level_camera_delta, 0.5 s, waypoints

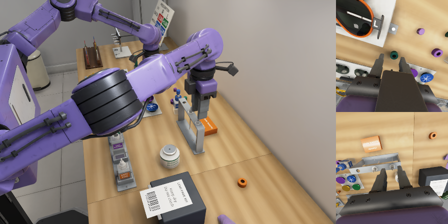R 89 469 606, 0 100 0, 35 0 -94, 31. L -77 580 977, 0 100 0, 44 0 -90, 45. Base. Camera 626, -1 61 79, 100 1 0

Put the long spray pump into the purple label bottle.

R499532499501500499500 L500499500 B500500500
